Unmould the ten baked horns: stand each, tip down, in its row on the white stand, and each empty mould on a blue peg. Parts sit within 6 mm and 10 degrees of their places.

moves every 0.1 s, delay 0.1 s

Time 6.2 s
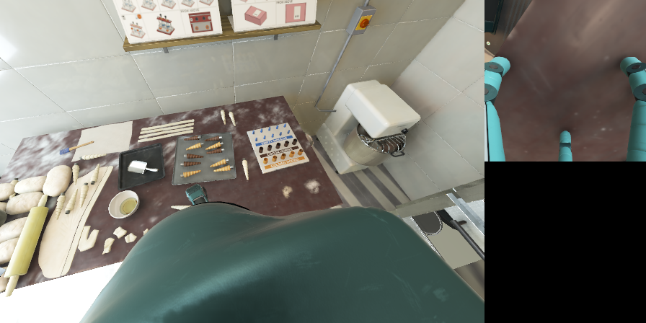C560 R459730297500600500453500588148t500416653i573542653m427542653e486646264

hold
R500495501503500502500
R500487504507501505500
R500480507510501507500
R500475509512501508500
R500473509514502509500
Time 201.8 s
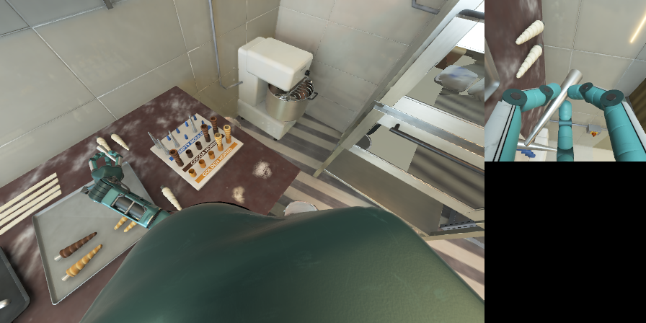C560 R362642344450507586527406523014t500484652i511506650m485509652e454634269

R503483530515495490500
R504483529515495490500
R504482529514495489500
R505481528513495488500
R506481528514496488500
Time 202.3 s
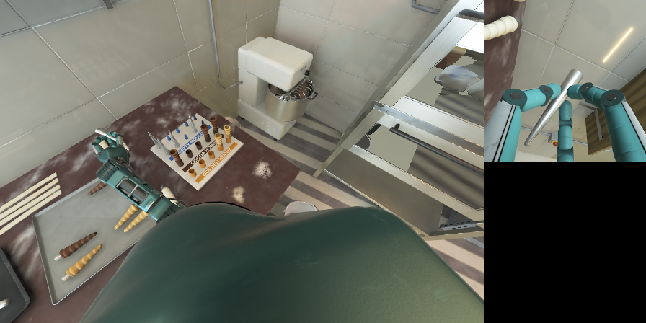C560 R364632360441495581506400499014t500484652i511506650m485509652e453630276

R507481527514496488500
R508481526513496488500
R509481526512496487500
R509482524512496488500
R506488515507498493500
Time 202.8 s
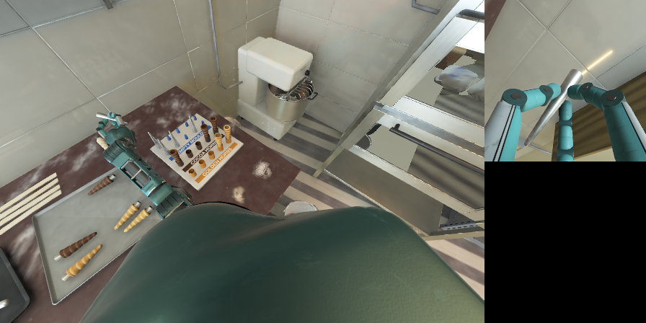C560 R368622374433491574484405474014t500484652i511506650m485509652e452626285

hold
hold
R500500499501500500500
hold
R500500500500500500500
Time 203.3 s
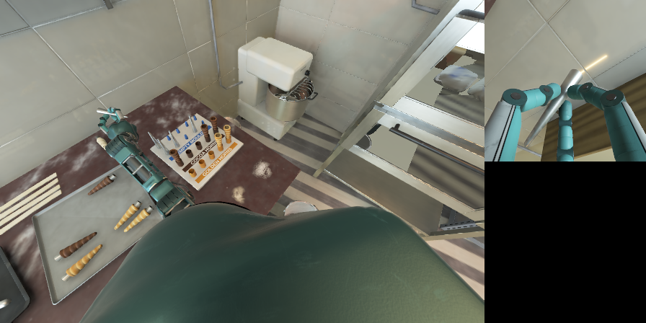C560 R369620377432490573481407469014t500484652i511506650m485509652e453624287

R501499502500500499500
R505492510504499494500
R510485519509498489500
R513482523511497486500
R515482523510497484500
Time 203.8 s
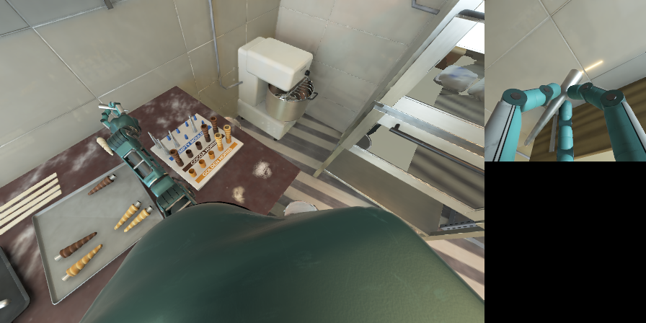C560 R372615383429492570469414459014t500484652i511506650m485509652e453622291

R516485522509497484500
R517487522509498484500
R519492522509498484500
R521496522508498483500
R523502521507498483500
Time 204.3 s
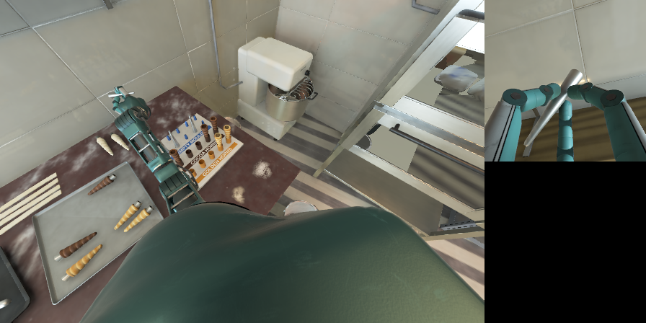C560 R380610394425502566450432446014t500484652i511506650m485509652e455618297

R524506521506499483500
R525509520506499483500
R525512519505498482500
R527514518504498482500
R528514518504498482500
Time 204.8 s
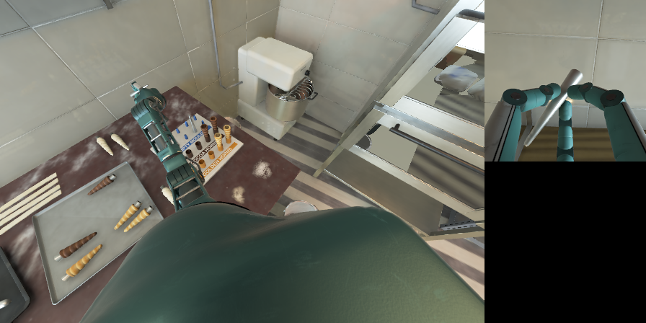C560 R394615405426520564434458438014t500484652i511506650m485509652e459616303

R528514516503498482500
R528514515502498482500
R528515514501498481500
R529516513501498481500
R530517512500497482500
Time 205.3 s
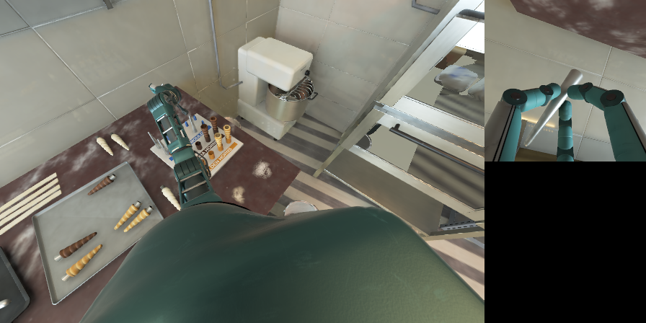C560 R409623413434542563427485433014t500484652i511506650m485509652e464613308

R530517512500497482500
R530516512499497482500
R529517510499496482500
R527517507498495482500
R525517506498495482500
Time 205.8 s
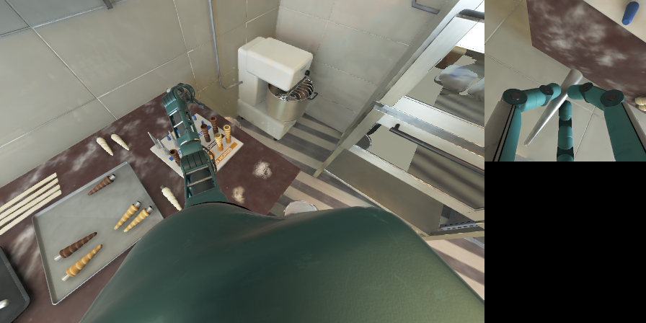C560 R425633419448563558431508428014t500484652i511506650m485509652e468611313

R521518503498496482500
R518519500498496483500
R514517499497495484500
R511513499498496487500
R507507499499498492500
